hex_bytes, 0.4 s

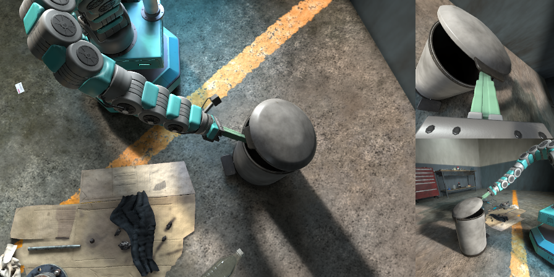R 126 871 253, 86 48 -16, 21 -62 -76, 0. Camera 1296, 1 96 28, 100 -1 0

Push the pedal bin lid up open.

C07A4D8A86A093B805FFF
